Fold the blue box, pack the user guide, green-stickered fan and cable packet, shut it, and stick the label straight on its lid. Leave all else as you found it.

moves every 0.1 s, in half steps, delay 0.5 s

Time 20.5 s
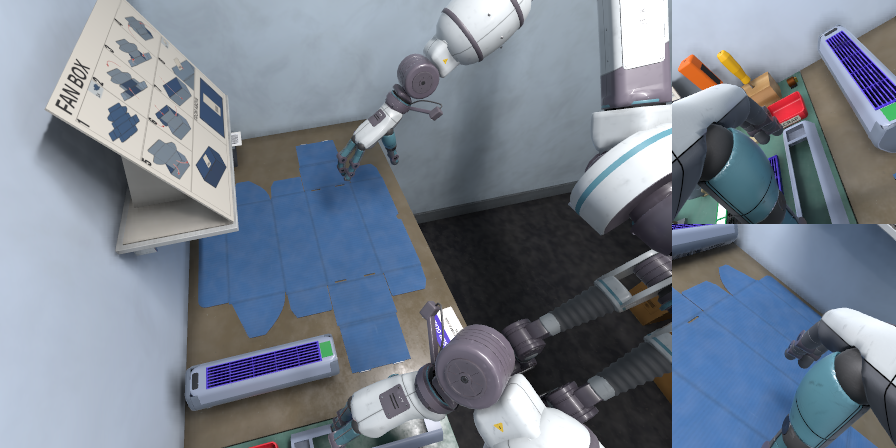C552 R519663427500600500407500464119t521486652i530630654m506630655e631541459 L512672277500600500593500536119t522514652i530370654m506370654e604648198

hold
R500496500e498494496 L500496500e499506504
R500486500e495478486 L500486500e499518512
R500474500e493460480 L500472500e498520519
R501462498e493448480 L501462498e500510520
R501452498e496442479 L500450500499500502500e500498523
R500442500499500502500e501440478 L502442501e497492523
R500444500e502444481 L500444500e497488523
R500450500e500448487 L500452500e499482517
R500456500e497452490 L500456500e501476516
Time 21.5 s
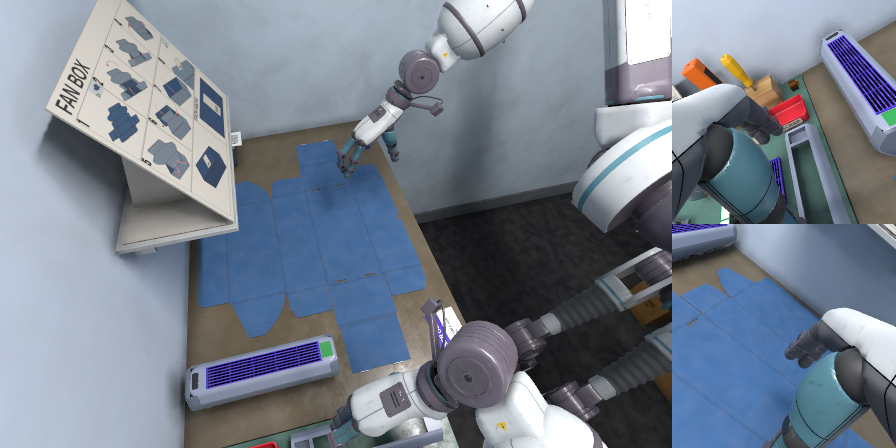C552 R519661427500600500407500464119t521486652i530630654m506630655e630537457 L512669277500600500593500536119t522514652i530370654m506370654e604650200

R500458500e497452490 L500456500e502476514
R500458500e496454492 L498458499e502476514
R500456500e496452492 L500456500e502474514
R500454500e499452492 L500454500e502472514
R500454500e499452492 L499452502e502472514
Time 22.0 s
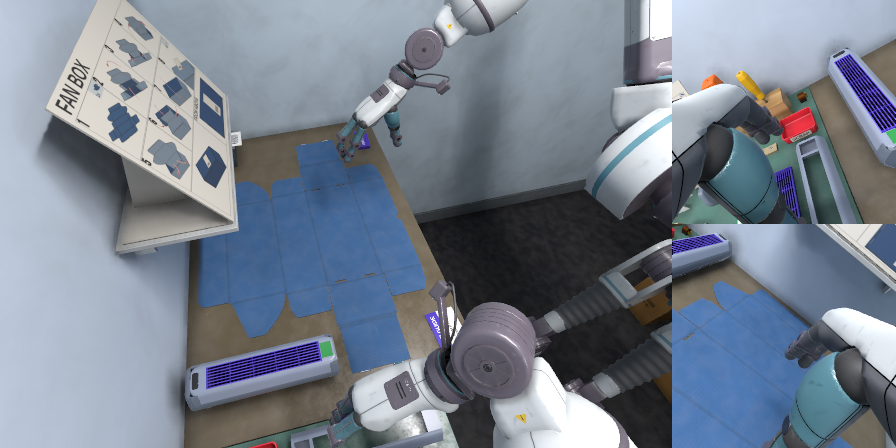C552 R519646427499600500407499464119t521486652i530630654m506630655e631522452 L513654277500600499593500536119t522514652i530370654m506370654e604648205

R500454500e499452492 L500456500e502472514
R500456500e498452493 L500456500e505472514
R500456500e496452495 L500456500e505472516
R500458500e497452498 L500458500e505472516
R500456500e497452498 L500456500e507474518
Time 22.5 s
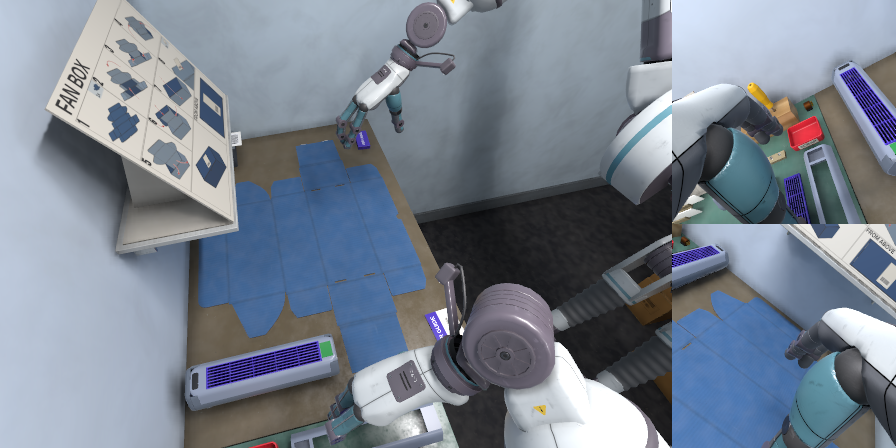C552 R519635427499600500407499464119t521486652i530630654m506630655e630510450 L513643277500600499593500536119t522514652i530370654m506370654e604641208

R500460500e494452498 L500460500e507478520
R498466499e490454500 L500468500e510480523
R498478499e485464503 L500482500e513490523
R500494500501500498500e488480503 L500498500e509508522
R499502502e493494500 L500506500501500498500e503516515
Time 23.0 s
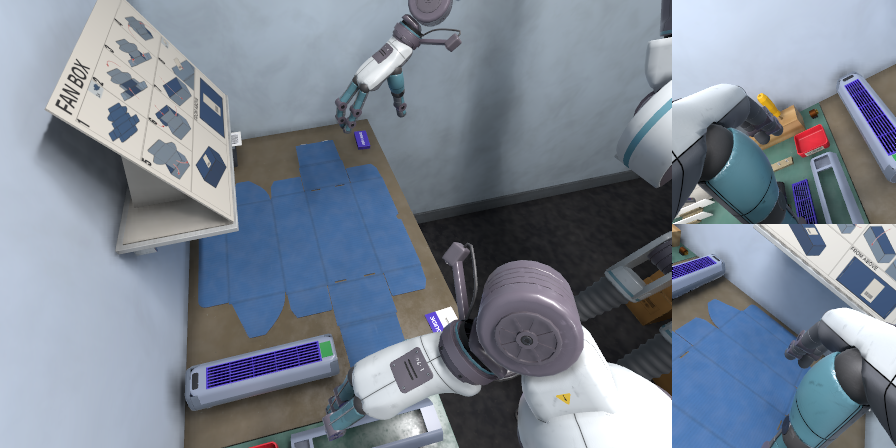C552 R519623427499600500407499464119t521486652i530630654m506630655e630498448 L512631277500600499593500536119t522514652i530370654m506370654e605634212

Re498502499
hold
hold
L500496500
hold
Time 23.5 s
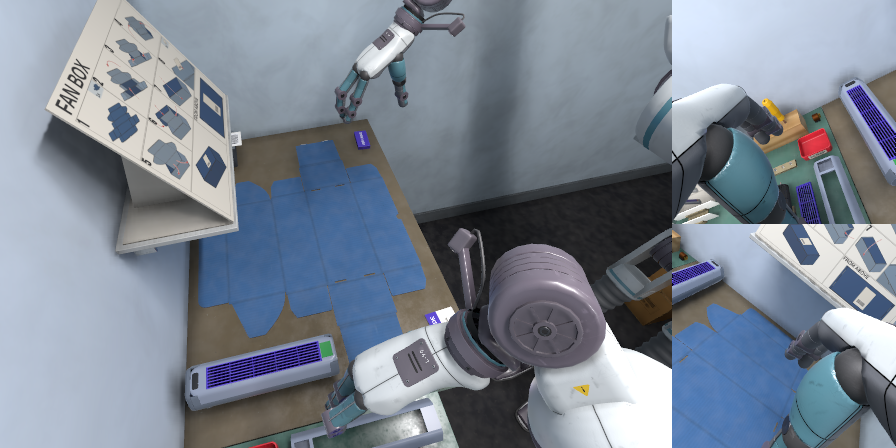C552 R519618427500600500407500464119t521486652i530630654m506630655e627488449 L513626277500600500593500536119t522514652i530370654m506370654e607631218

R497500498
R492500494499498502500
R486500489499498504500
R481502485497496508500
R476504479497496510500
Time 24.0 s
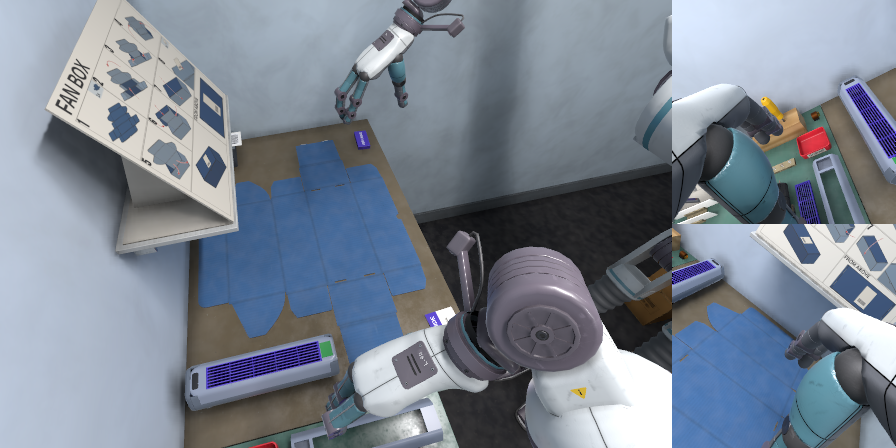C552 R519618427500600500407500464119t521486652i530630654m506630655e627488448 L513626277501600500593499536119t522514652i530370654m506370654e607632219

R468504476497496510500
R462502471496496512500
R456502466496494515500
R454500465495496516500 L500500500
R451498462495496519500
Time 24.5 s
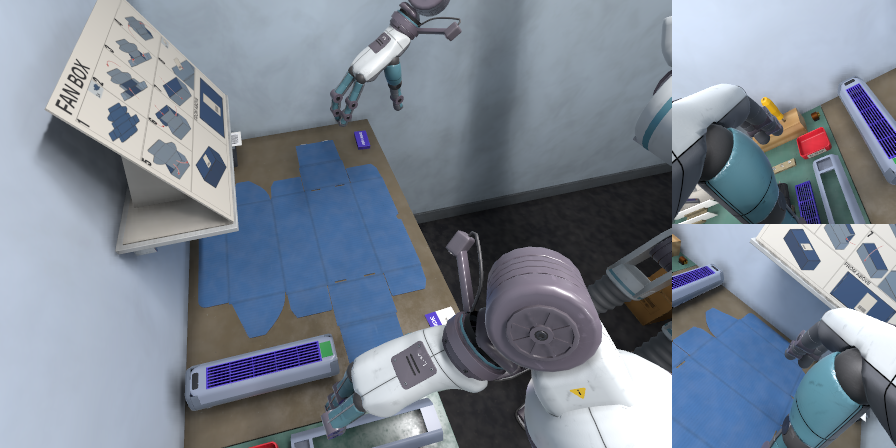C552 R516618424497600499407497462119t521486652i530630654m506630655e625490450 L512626277501600500593499536119t522514652i530370654m506370654e607632219

R446496461494498521500
R446496461494498521500e475554546
R445494463494500521500e475562552
R446492466494502521500e474570553
R445490470496504522500e474574553
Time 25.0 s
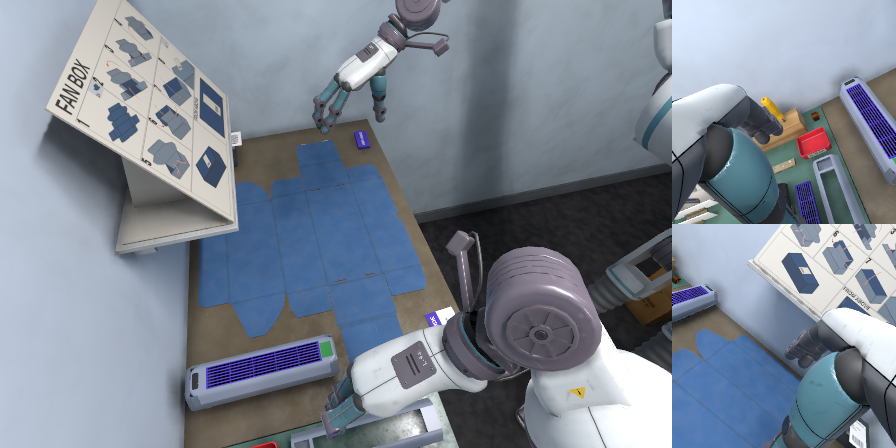C552 R505619416485599495410485459119t521486652i530630654m506630655e620497457 L512626277501600500593499536119t522514652i530370654m506370654e607632219

R445488473495508519500e475580552
R447488480497510518500e477586553
R451488485496510515500e478590551
R455488493496512515500e481594551
R460492499496514512500e483598548
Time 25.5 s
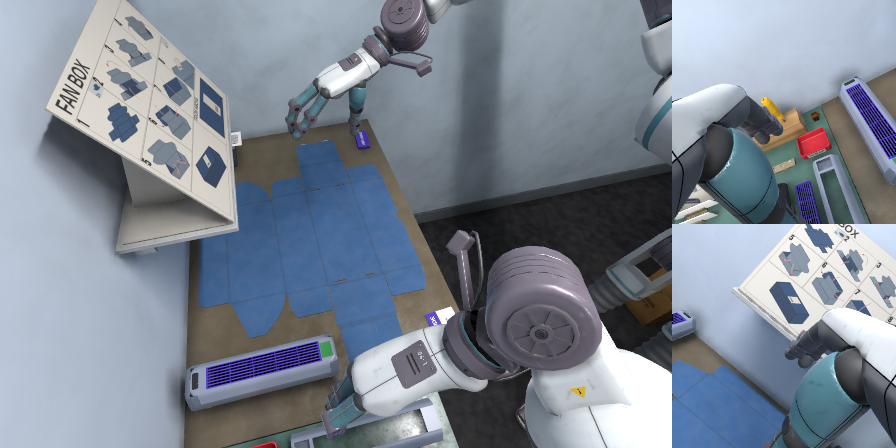C552 R490617406469595491414468460119t521486652i530630654m506630655e613509467 L512626277501600500593500536119t522514652i530370654m506370654e607632219

R465494509498516509500e486602545
R471496515499516504500e488602541
R477500520499516502500e489604537
R480504525500516497500e493600532
R488510531499516494500e495600526
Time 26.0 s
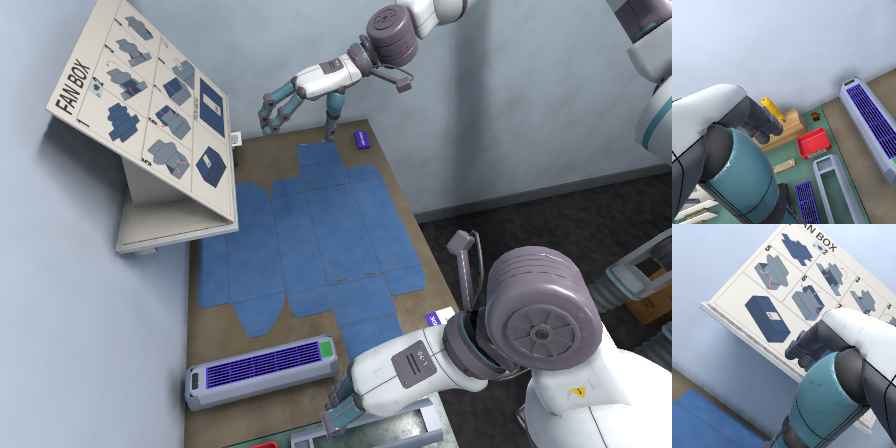C552 R478614402457590492416457468119t521486652i530630654m506630655e607529478 L512626277501600500593500536119t522514652i530370654m506370654e607632219

R494514534499516492500e499600524
R500516536499514489500e501600521
R506520538498512486500e505592516
R511526539499510484500e505586514
R515526537498508483500
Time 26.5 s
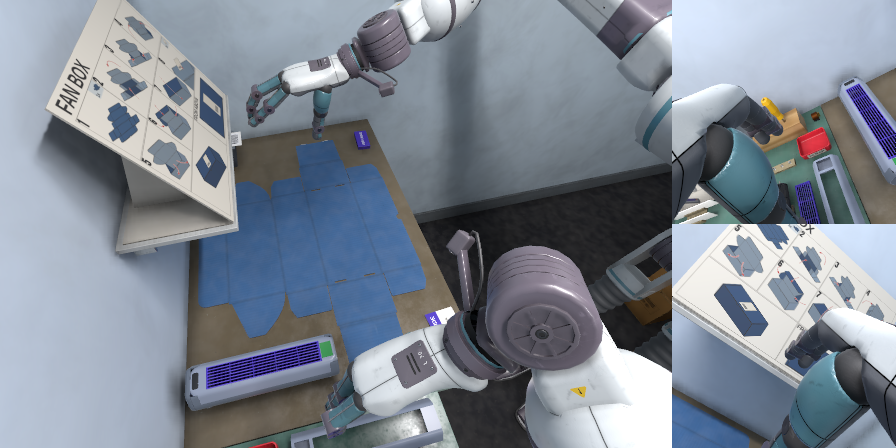C552 R471614406455589497413455480119t521486652i530630654m506630655e604553488 L512626277500600500593500536119t522514652i530370654m506370654e607632219

R519526537498506483500
R523530536498504483500e514578505
R526530532496502482500e515568504
R527526531496500482500e510552500
R526528528498500483500e513554500
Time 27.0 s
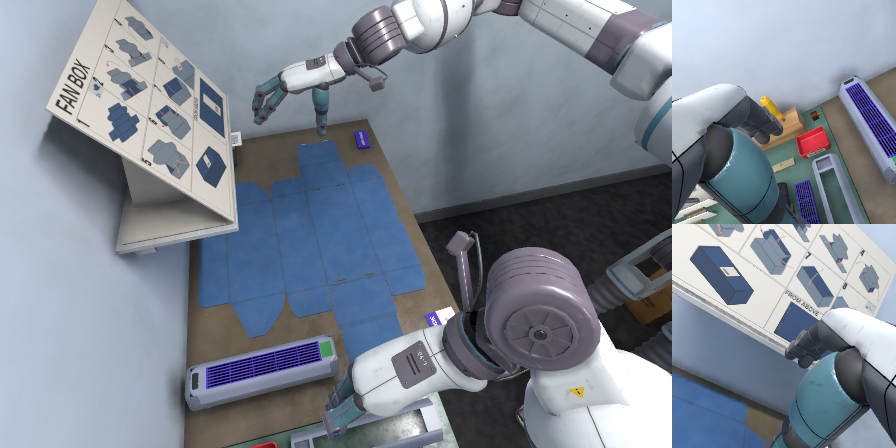C552 R472619415465594500407465491119t521486652i530630654m506630655e604578492 L513627277501600500593499536119t522514652i530370654m506370654e607633219

R526524525497498485500
R524518521497498485500
R525524520498498486500
R521516516497498490500
R517516513497498490500
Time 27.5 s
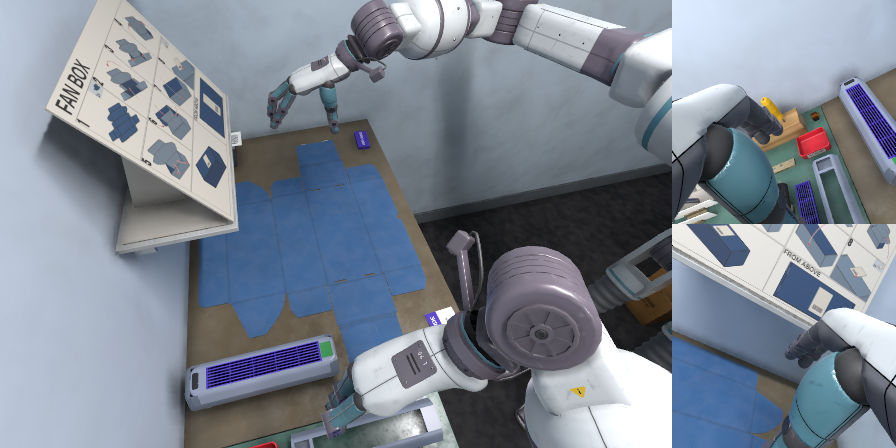C552 R478626424479598498402479495119t521486652i530630654m506630655e607597494 L513626277501600500593499536119t522514652i530370654m506370654e607632219

R514510511498498493500e505524496
R510506507499498494500e502520497
R505504504e501512498
R502502501
hold
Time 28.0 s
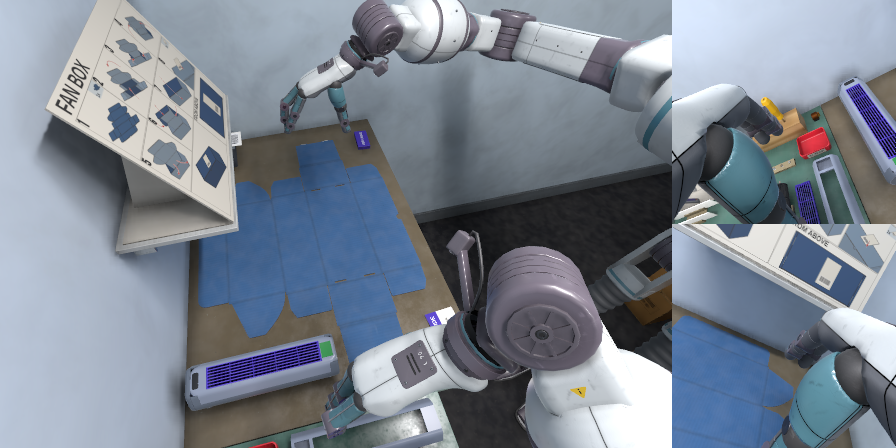C552 R486632429491599494401491493119t521486652i530630654m506630654e611609493 L512626277501600500593499536119t522514652i530370654m506370654e607632219

hold
hold
Re500510497
Re496534489
R499500502e490554480
Re486568472
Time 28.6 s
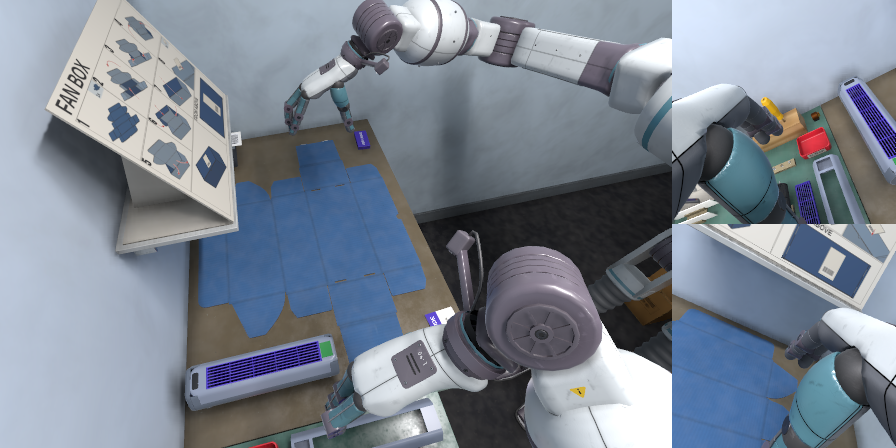C552 R488634431495600494400494492119t521486652i530630654m506630654e612613493 L512626277501600500593500536119t522514652i530370654m506370654e607632219

R499500502e484568468
Re484568465
Re481566463
Re479566459
R500500500e478566453
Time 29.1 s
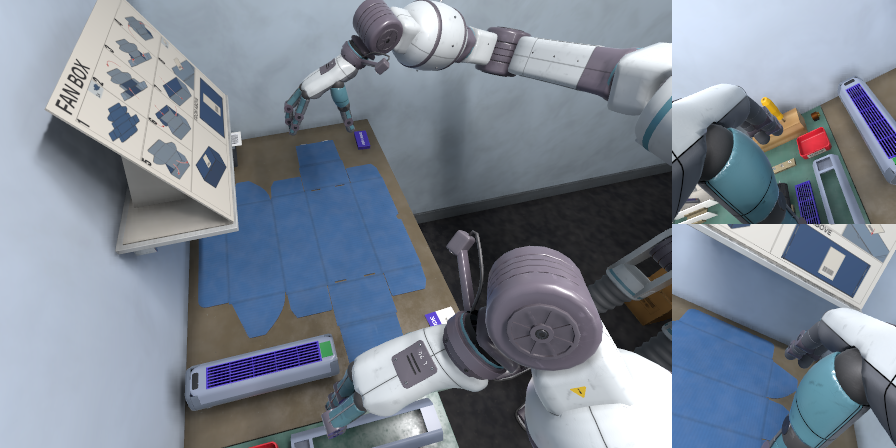C552 R488634431495600494401494492119t521486652i530630654m506630654e611619490 L513626277501600500593499536119t522514652i530370654m506370654e607632219

R500500500e476564449
Re475560448
Re474558445
R500500500e472554441
Re472550438
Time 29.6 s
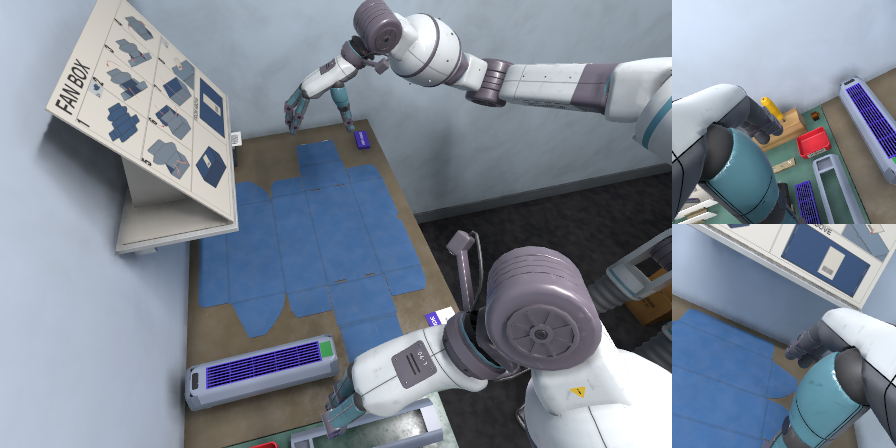C552 R487634431494600493401494492119t521486652i530630654m506630654e606636481 L513626277501600500593499536119t522514652i530370654m506370654e607632219

Re471546440
R500500500e479528459
hold
hold
hold
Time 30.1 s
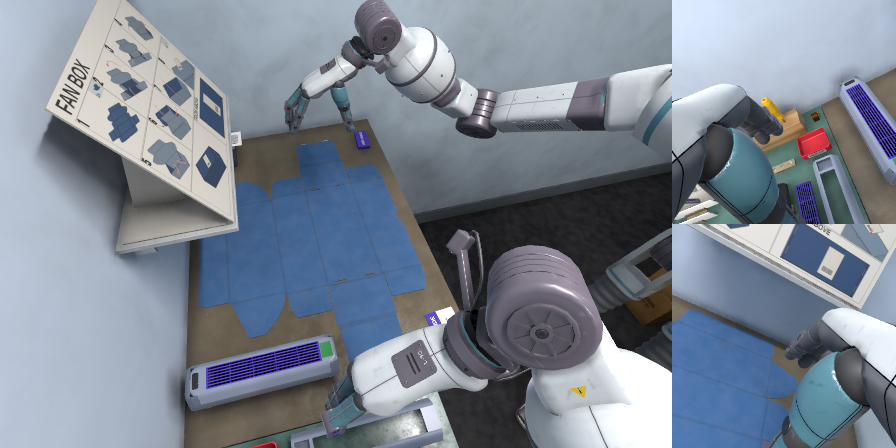C552 R487634431494600493401494492119t521486652i530630654m506630654e600652467 L512626277501600500593500536119t522514652i530370654m506370654e607632219

hold
hold
hold
B499498501
B498494502
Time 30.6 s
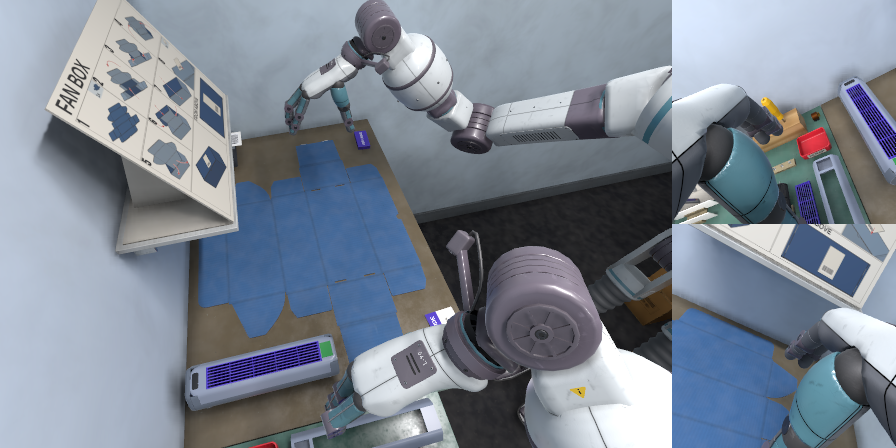C552 R488634430494600494401494492119t521486652i530630654m506630654e596658458 L512626277501600500593500536119t522514652i530370654m506370654e607632219

B496489504
B495484505
B493480506
B492476507
B490473509
B489469510
B488466511
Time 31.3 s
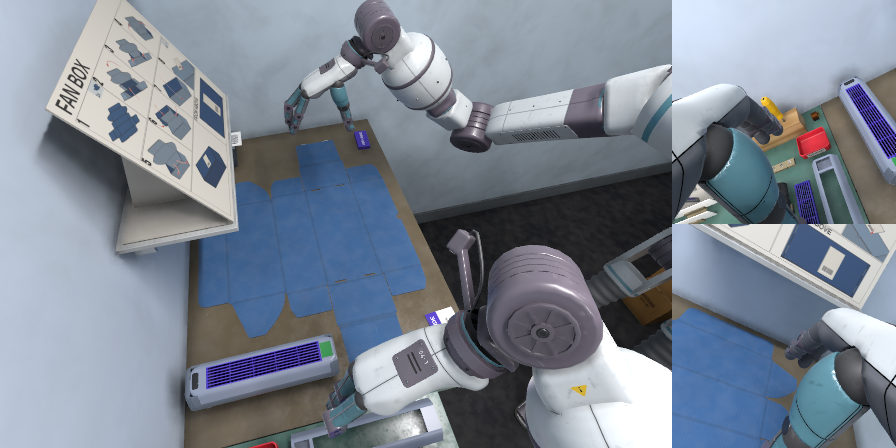C552 R487633431495600494401494491119t521486652i530630654m506630654e595658460 L513626278501600500593499537119t522514652i530370654m506370654e608632220

B488464512
B487462513
B487461513
B486460513
B486459513
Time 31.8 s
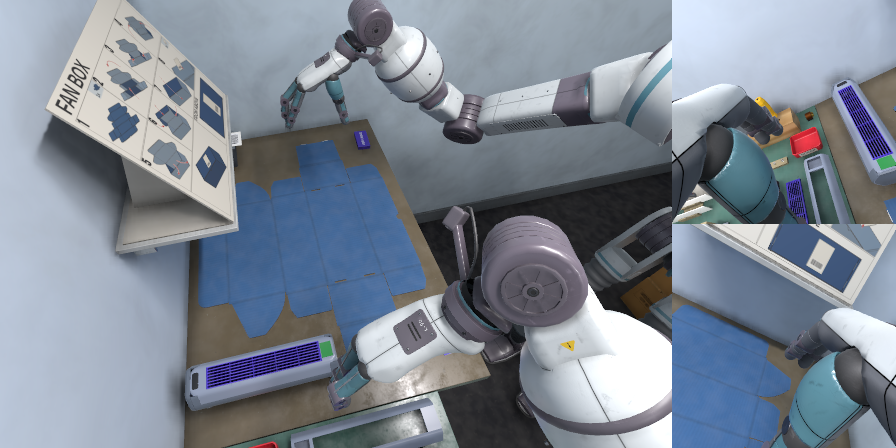C552 R484634438495600494401494489119t521486652i530630654m506630654e591658471 L514626285501600500592499539119t522514652i530370654m506370654e611632231

B486459513
B486460513
B487461513
B487463513
B488466512
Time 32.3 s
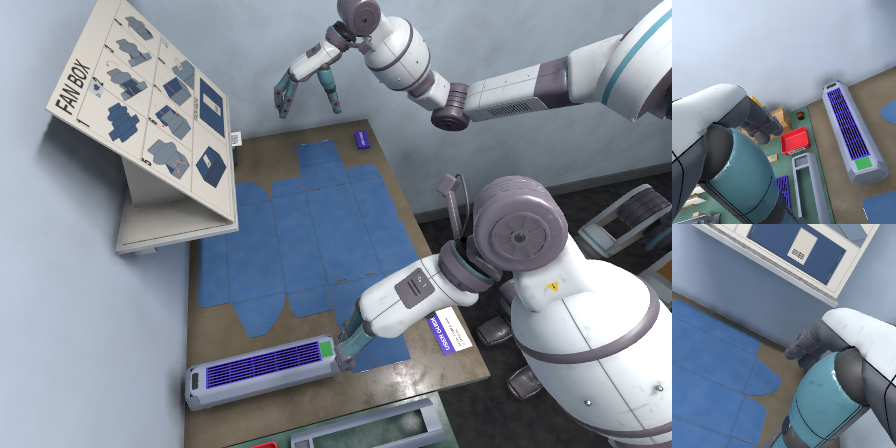C552 R479634450495600494401494484119t521486652i530630654m506630654e585658487 L516626299501600500590500543119t522514652i530370654m506370654e615632248

B489469510
B490471509
B491475508
B493479507
B495483505
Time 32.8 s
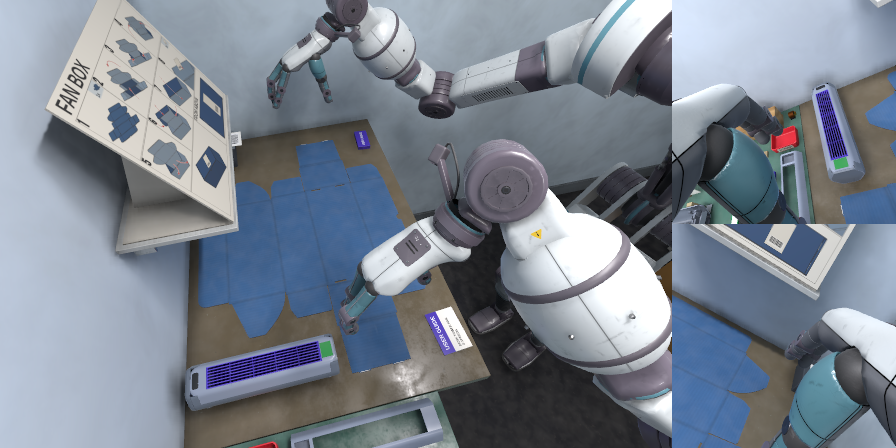C552 R473634462495600493402494479119t521486652i530630654m506630654e577658503 L517626313501600500588500547119t522514652i530370654m506370654e618632266

B496487504
B497492503
hold
hold
hold
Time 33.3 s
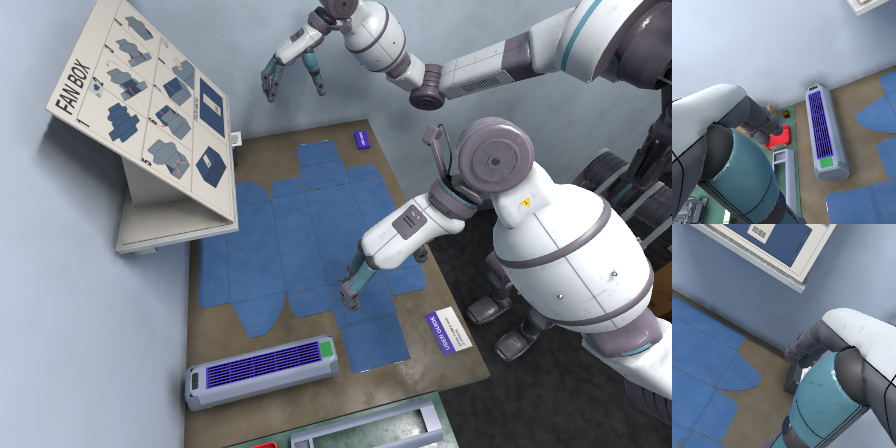C552 R469634470496600493403494476119t521486652i530630654m506630654e571658514 L517626322501600500586500550119t522514652i530370654m506370654e620632279

hold
hold
hold
hold
hold
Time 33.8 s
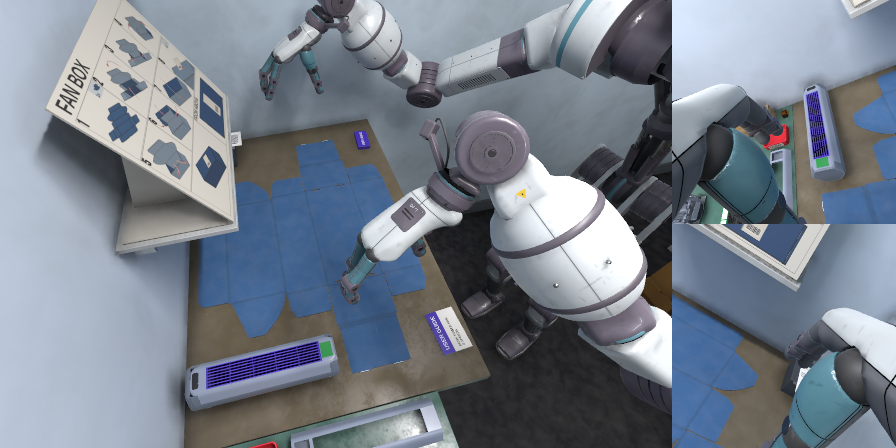C552 R467634472496600493403494476119t521486652i530630654m506630654e570658517 L517626324501600500586500551119t522514652i530370654m506370654e620632282

hold
R499530502502500497500t500503501i500497501m500496500 L490534510501506498500t500497501i500503501m500503500
R499558504503500492500t500506501i500493501m500493500 L480568520501510496500t500494501i500507501m500507500
R499578504505500491500t500510501i500490501m500490500 L472592526502514494500t500490501i500510501m500510500
R496574505505500491500t500511501i500490500m500489500 L470586525502514494500t500489500i500510500m500511500
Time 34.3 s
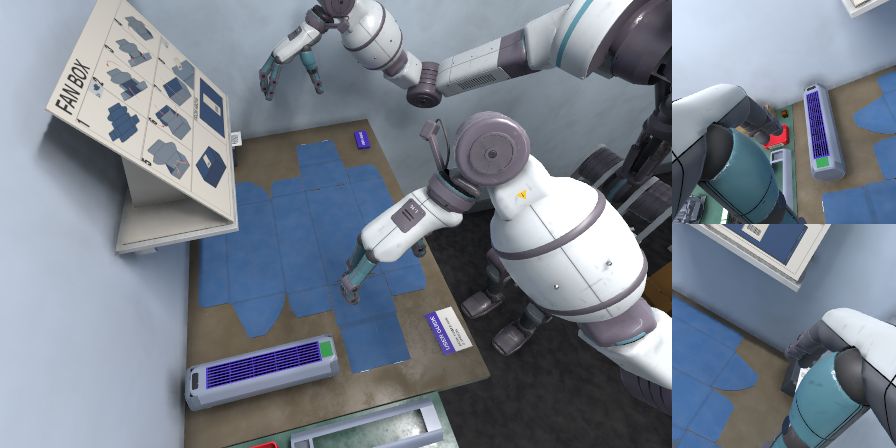C552 R467634472496600493403494476119t521486652i530630654m506630654e570658517 L517626324501600500586500551119t522514652i530370654m506370654e620632282

R498574506506500492500t500511500i500490500m500489500 L473586525504514495500t500489500i500510500m500511500
R499572504505500494500t500511500i500490500m500489500 L474584523504514495500t499490500i500510500m500511500e505528516
R501572506505500494500t500510500i500490500m500489500 L476586524504514495500t499489500i500510500m500511500e505526516
R499574504505500491500t500510500i500489500m500489500 L474584523504512495500t500489500i500511500m500511500e501526518
R499574504505500491500t500511500i500489500m500489500 L473588525504512495500t500488500i500511500m500511500e500530523
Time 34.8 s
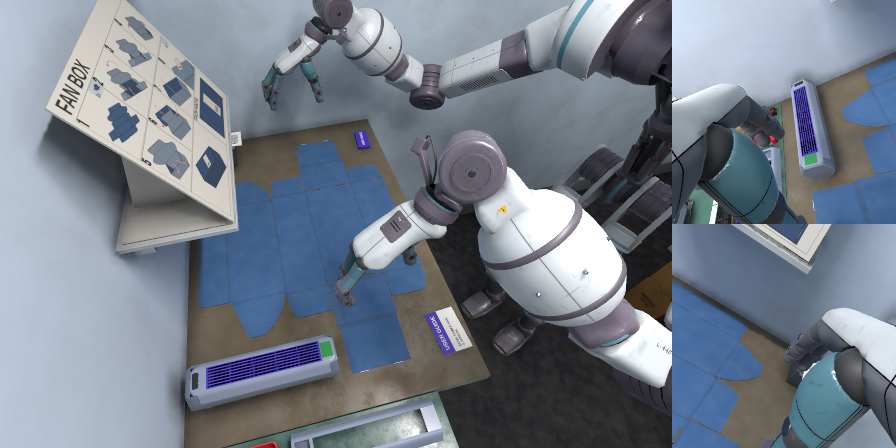C552 R468643472499600495403498475110t522493653i530622655m506624654e573661517 L514637327503600501589497546110t522507653i530378655m506376654e621637285

R499576504505500491500t500510500i500489500m500489500 L472586524502514497500t500489500i500511500m500511500e500528523
R498572506506500492500t500509500i500495500m500494500 L473586525502514497500t500490500i500505500m500506500e499524524
R499568504505500494500t500507500i500495500m500495500 L476580524502512497500i500505499
R500544503t500502500i500496500m500496500 L485552516501508498500t500503500i500502500m500501500
R502518501t500502500 L494520505t500501500i500503500m500504500
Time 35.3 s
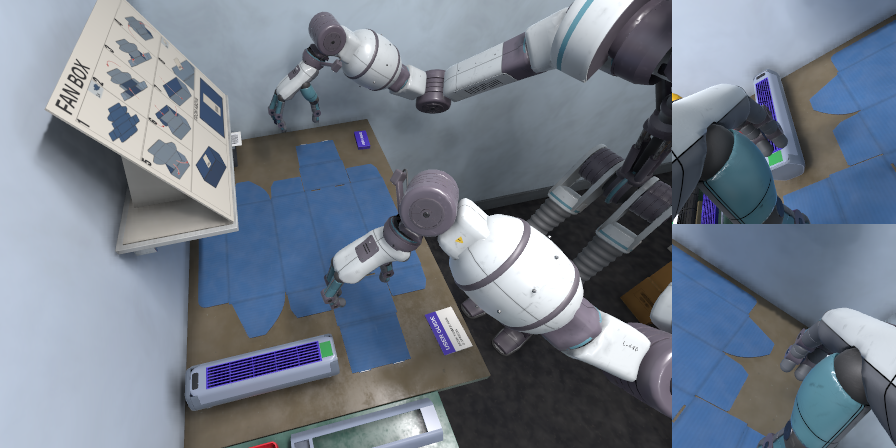C552 R468662474507600500403506475077t522509653i530606655m506606654e578665517 L508659333509600503593490534076t521491653i530394655m506393654e621644290

R500500500500500500500t500503500i500497500 Lt500499500i500501500m500501500
Rt500511498i500492498m500496499 Lt501483498i500509499m500505499
R500500500t500500499i500499500m500499500 Lt500499500i500501500m500501500
R498516499t500498500i500502500m500501500 L497518498t500498500i500502500m500502500
R498548496500502500500 L494548495500502500500t500506501i500496501m500500501
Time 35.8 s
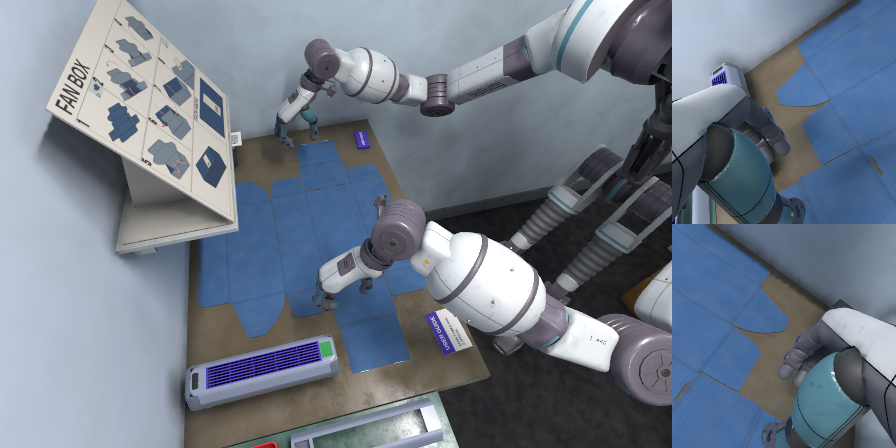C552 R468678475513599503404514476055t522521653i530596655m506596654e581668516 L502678339514599503596486525054t521478653i530404654m506403654e620650296

R499574492 L492574491i500498500
R497582490500502500500 L490580490t500502500
R498572493 L492572491
R499562494 L495562494500502500500
R500548497 L495548496e508510503
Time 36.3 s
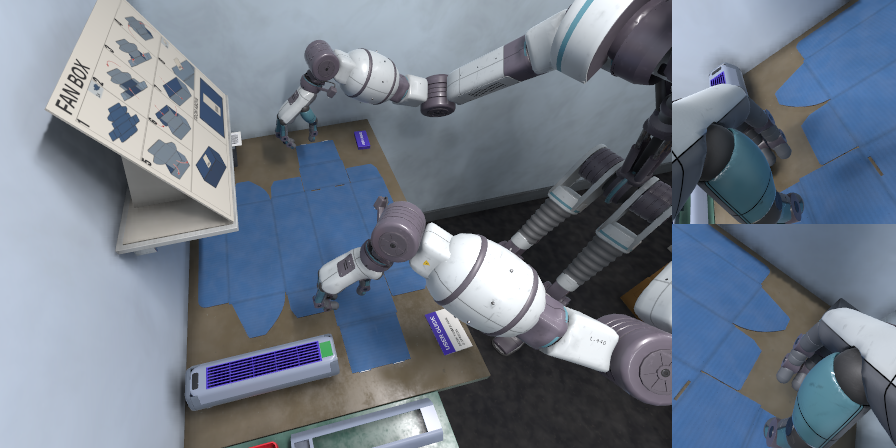C552 R468679475513599503404514476047t522525653i530591655m506592654e582668516 L501679339513599503596487524046t521475653i530409654m506407654e620650296

R500540500 L498538499
R500528500 L500528500
L500514500
R500502500
hold
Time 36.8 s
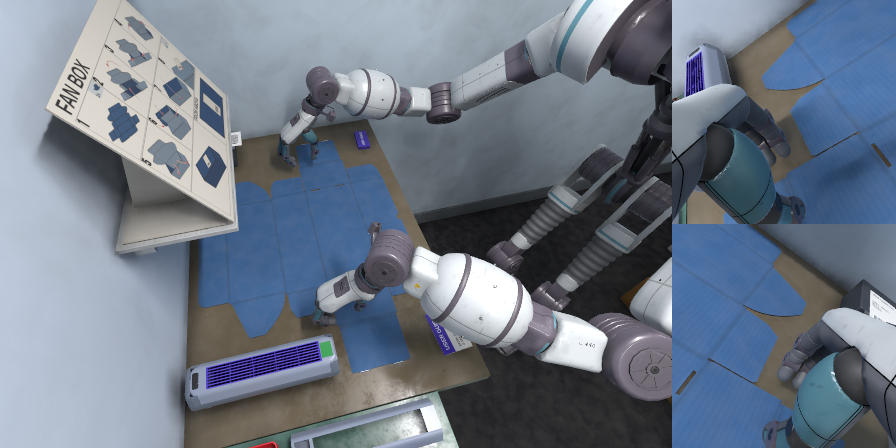C552 R467698473514599503404514477050t521522653i530593655m506593654e587674513 L499698337514599503596486523050t521477653i530407654m506407655e623656299

hold
R500500500
R500502500 L500502500
R500506500 L502504501
R502506501 L502506501
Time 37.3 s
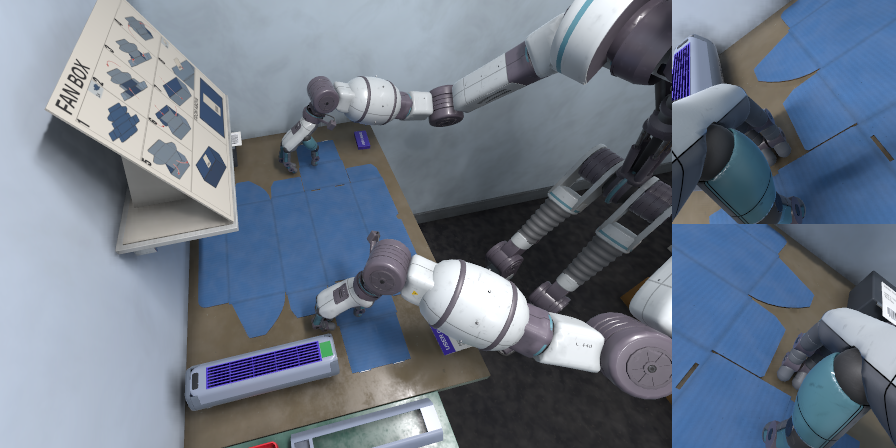C552 R467703473514599503404514477051t521522653i530593655m506593654e588675512 L499703337514599503596486522050t521477653i530407654m506407655e624658299

R502506501 L500506500
R502506501 L500506500
R500506500
Lm500499499
L500506500
hold
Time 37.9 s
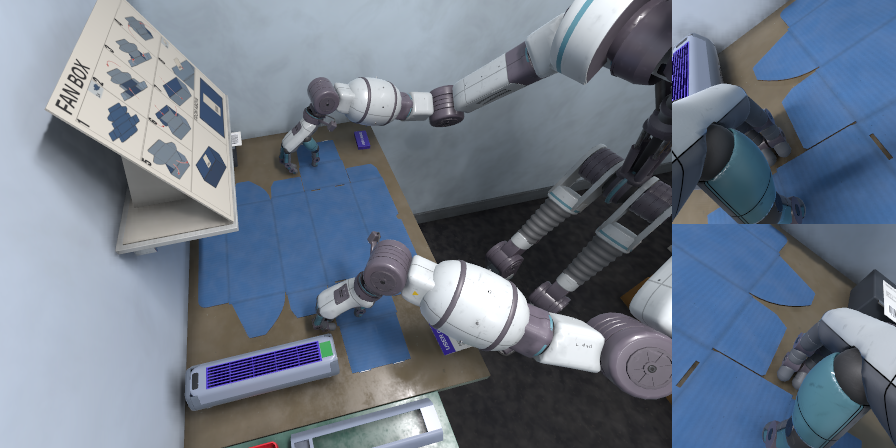C552 R467704473514599503404514477051t521522653i530593655m506593654e589676512 L499704337514599503597486522050t521477653i530407654m506407655e624658299

hold
R503506500 L503506500i500499501
R513506503 L513506503m500500501
R526506505 L526506505
R537504508 L537506508
R538504509 L540504508
R537504508i501499500m500498500 L538504506i501503499
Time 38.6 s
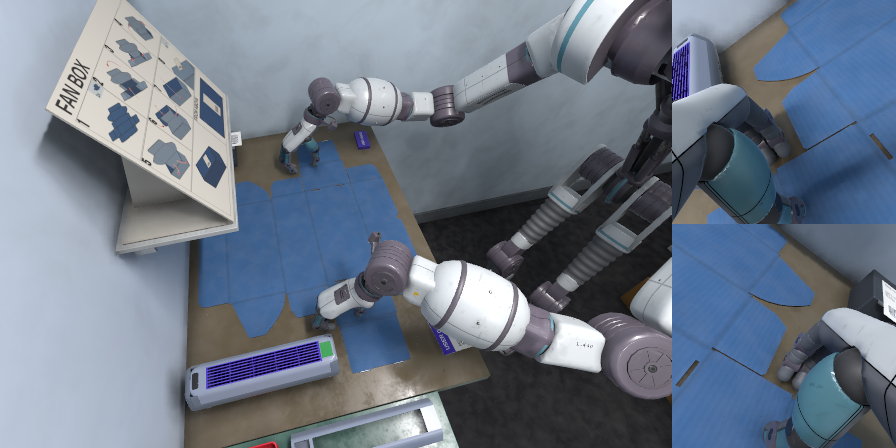C552 R467705473513599503404513477050t521522653i530593654m506593654e589676512 L499704337513599503597487522050t521477653i530407654m506406654e625658299

R535502507502502497500m500497500 L535502507m500502499
R537502508 L535502507501498496500i500503499
R537502508m500496500 L537502508
R537502508 L535500510i500501500
R538502506i499500500 L535500510m500503499
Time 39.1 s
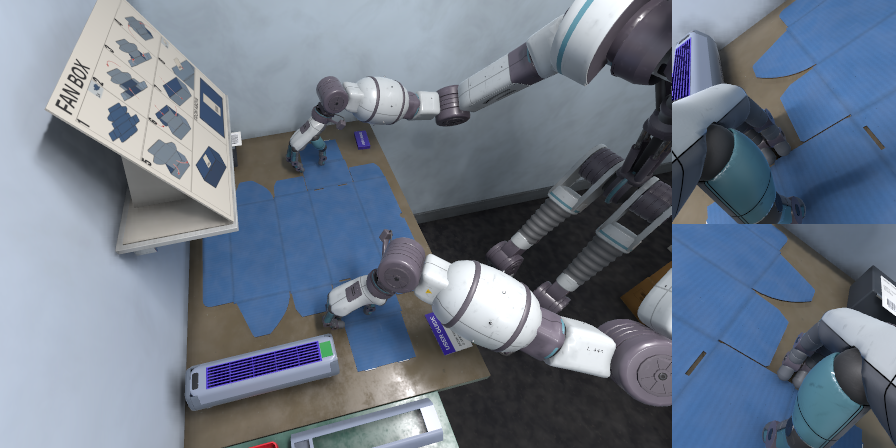C552 R474704475512599503403513477052t521522653i530594655m506596655e595677515 L506704338512599503597487522051t521477653i530405655m506405655e629661297

R537502508m500497499 L535502507i500499501
R532502507 L534502506
R521500506 L522500504
R509500502 Lm500503500
Li500499500
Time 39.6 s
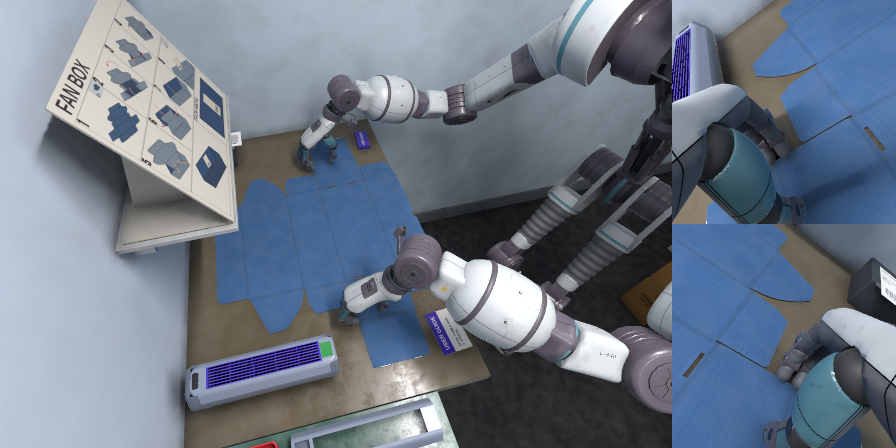C552 R483704477513599504403513478051t521522653i531593655m506594655e602679518 L515704341514599503596486523050t521477653i530408654m506406654e635664295

hold
Rm500501500
R497486498500496500500 L501480506499500502500
R489458491500488500500 L502440514499502504500
R481446485497478500500m500501500 L515426542500506513500m499500500
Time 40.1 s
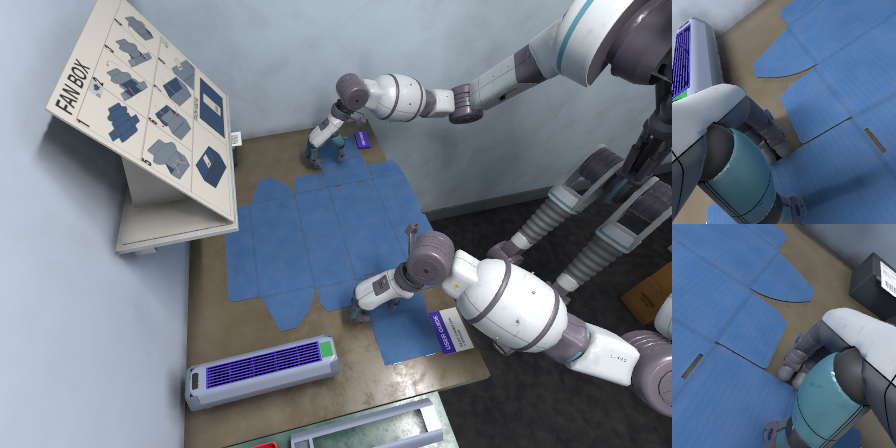C552 R489704478513599504403514478050t521522653i530593654m506592654e608679520 L521704342514599503596486523049t521477653i530407655m506407654e640666293

R479462479496466502500 L543454579501512521500m500499500e525516497
R480486474496456502500 L567494607500516526500m500498500e549540505
R482496471496452502500 L572504616500518530500e559548512
R481498473496452502500 L572504619501518531500e559548522
R481502473495452504500 L572508619501518531500e559550525
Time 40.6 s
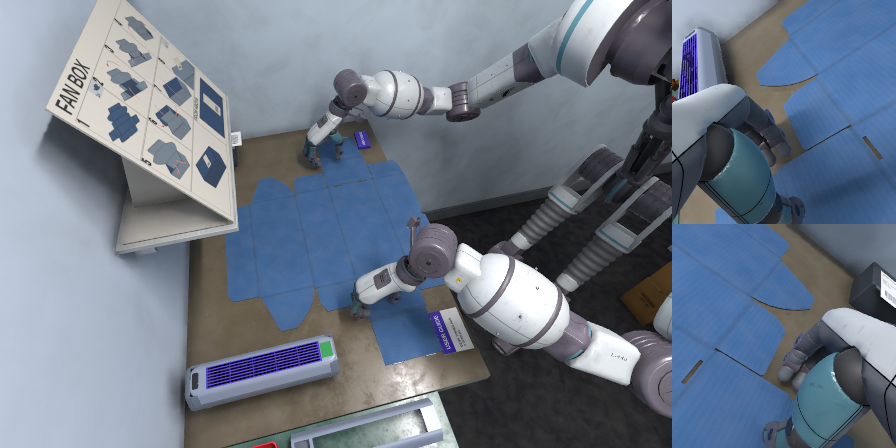C552 R488701477513599504404514475050t521522653i530593654m506592654e605678521 L521699343513599503597487523049t521477653i530407655m506408654e639665293

R479502471495452504500 L574508617501518531500e557548531
R480502470493454502500 L574510617500518530500e556550536
R481500473494454501500 L572508616501518531500e555548540
R482502474496454502500 L571508618501518531500e557548544
R481500473495452504500 L571508618501518531500e557544547
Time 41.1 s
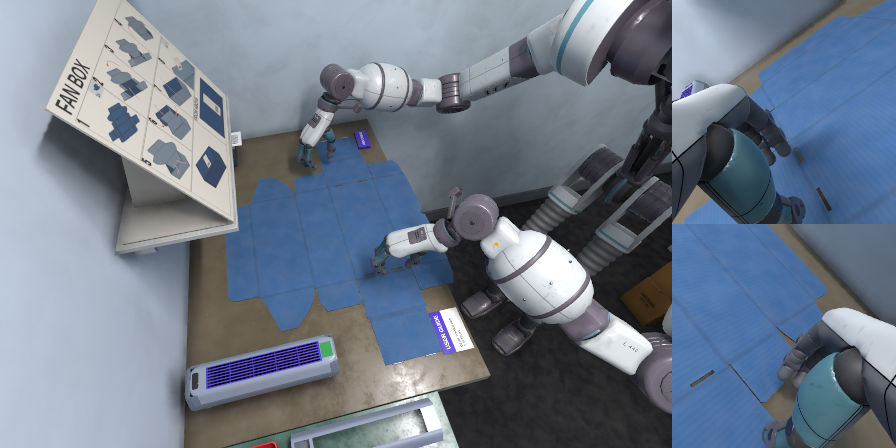C552 R482696470510599506422511438050t521522653i530593654m506593654e596671524 L535693370487599503599513508050t521477653i530407655m506407654e649673295

R481500473495452504500 L571508618501518531500e558542550
R481502473496454502500 L566516614502518530500e558542552
R481502473496454502500 L556524611501516528500e553540556
R481504473496454502500 L534538597500512523500e540532556
R481508473496452502500 L507552576502508514500e525524552
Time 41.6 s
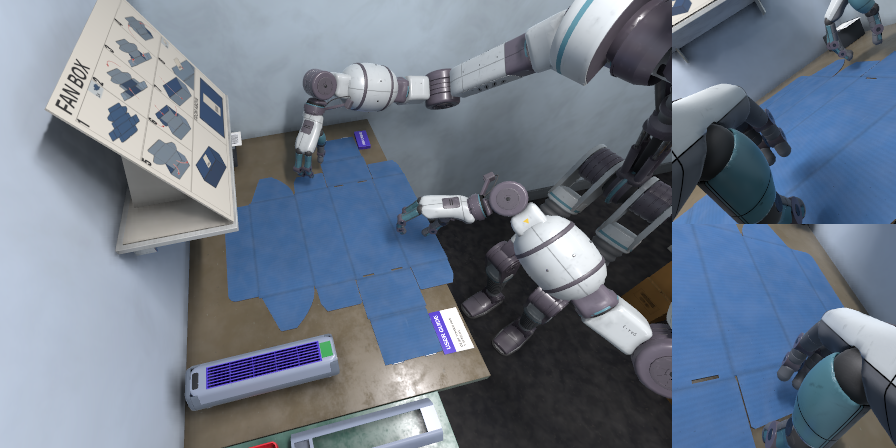C552 R477696463505600505454507412050t521522653i530593654m506593654e586666523 L552694400461592506592539493050t521477653i530407655m506407654e663685304

R482518474496458502500 L483556552502504507500e507518543
R485530481497468500500 L469550534502502504500e493512532
R491540488500480500500 L458534518502500504500e481504521
R496544495 L453516502e471496508
R501536498 L459492494
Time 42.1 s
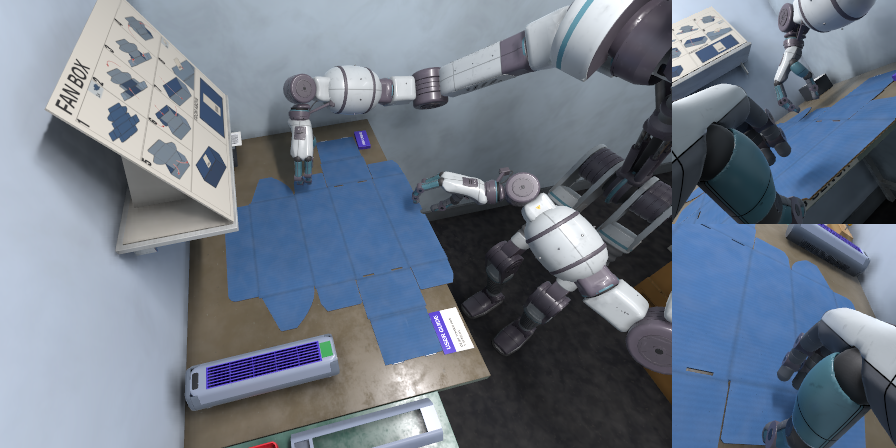C552 R472697456501600502494502400050t521522653i530593654m506593654e573661517 L564700427442581512579559483050t521477653i530407655m506407654e675695318

R502520501 L479474494500500497500
Rt500501500 L487450497498500493500
L480428497497500488500e439482494
L471412498497502485500e416474494
Ri501501501 L465406496498502483500e406468498
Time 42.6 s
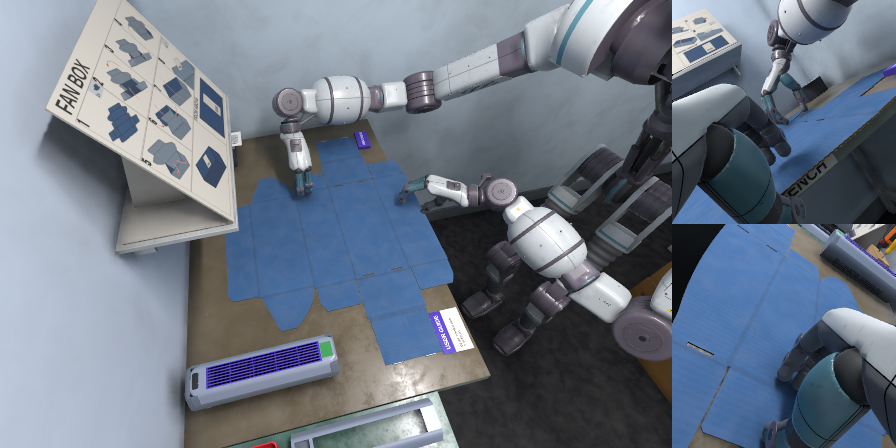C552 R469705452500600501515500401050t521522653i530592654m506593654e566660509 L554708432440579513577562483050t521477653i530407655m506407654e673697326

L458406493496500482500t499496500e400464506
L446404491495500481500t499495500e392458513
L438406492495500481500t499494500e389450516
Rt500501500 L430410489495500481500t499493500e393444518
L424414487496500482500t499493500e395440518
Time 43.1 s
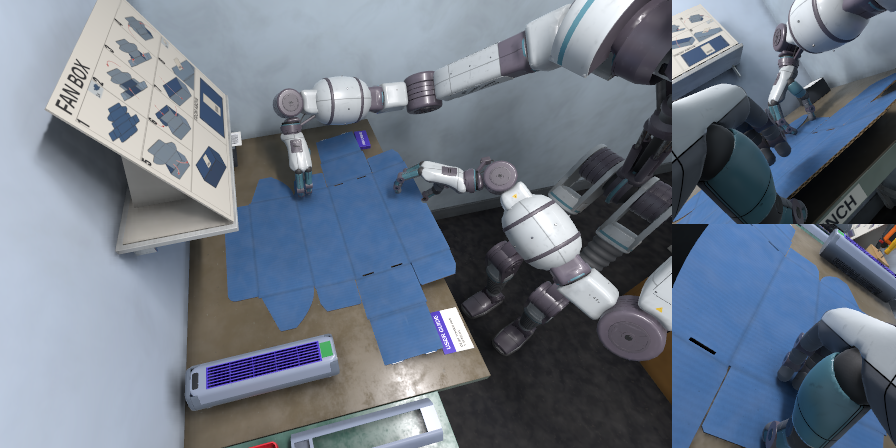C552 R469705452500600500515500401050t521522653i529593654m506593654e566660509 L550692431447584512582555482053t522481653i530407655m506406654e661693325

R502516501i501502500 L421420485495500484500
Rt500501500 L417428484497500485500t500495500e406432514
L411434484497502488500e399404483
L411444484499502489500e400378456
Rt500501500i501501501 L413452481497500490500t500497499e411370449
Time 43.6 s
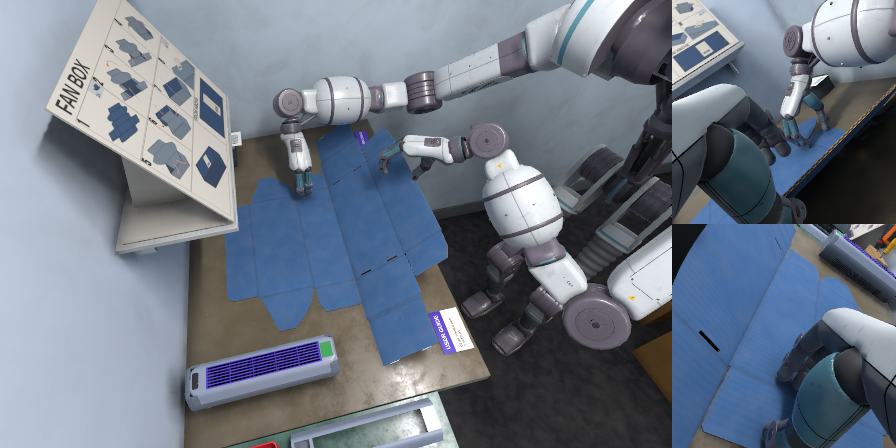C552 R469705452500600500515500401050t522522653i530593655m506593654e566660509 L537669429460591509589541480051t521478653i530407655m506406654e635683328

L453476482t500498499e451412455
L524510486500500503500e509484456
Rt499501500 L580544488503500510500e553544455
R503516500 L597556489503500512500t500500499e573564458
L593564488503500512500t500501500e581564461
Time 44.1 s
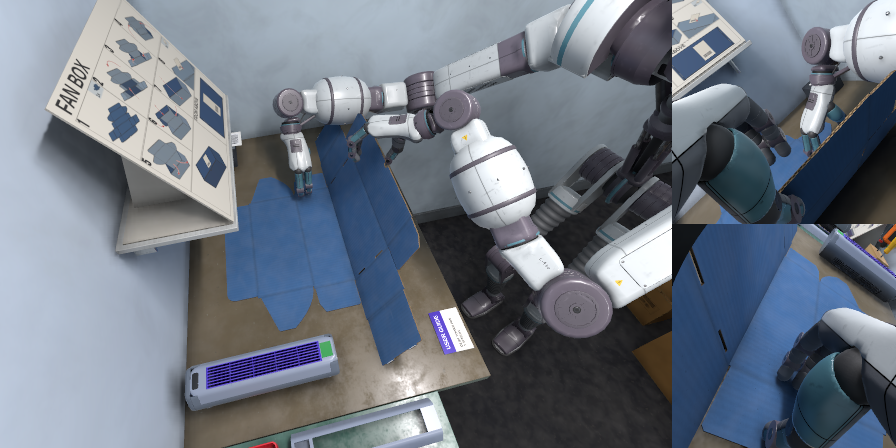C552 R469705452500600500514500401050t522523653i530593654m506593654e566661509 L519654425471595507593530479049t521476654i530407655m506406654e610661326

L587570489503500512500e586562463
L581580484503500512500e595564462
Rt499501500 L574584476505500514500t499501500e604560457
Ri500502500 L567586466503500515500e612552453
L563586460503500515500e619544450
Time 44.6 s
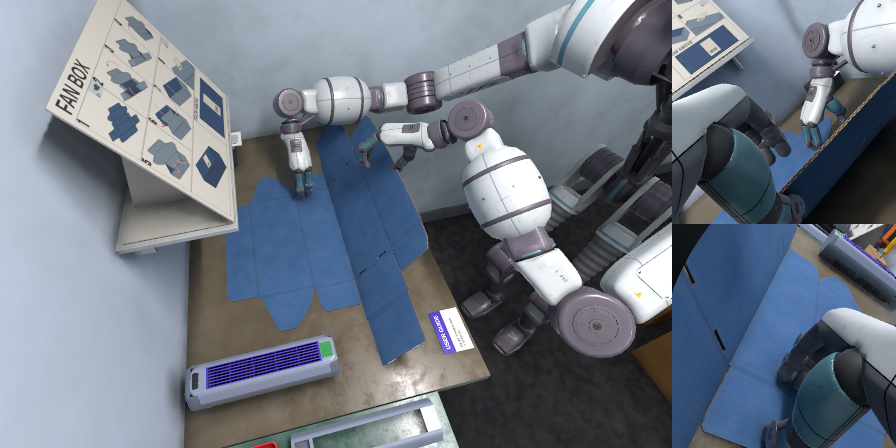C552 R469705452500600500514500401050t522523653i530593655m506593654e566661509 L525657421468594507592533479048t522475653i530406655m506406654e612658315

L548570467501500511500
L523538483
Rt499501500 L502512497502500501500
R499516502500500500500
hold
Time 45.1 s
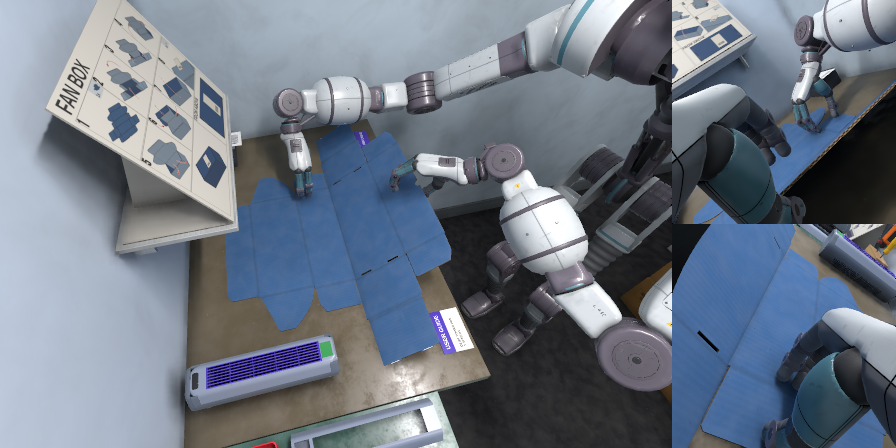C552 R469705452500600500515500401050t522523653i530593655m506593654e566661509 L547678415455589510586546481050t521477653i530406655m506406654e637673304

Ri500502501
hold
Rt498501500 L494502501
L493502500
Lt501500500
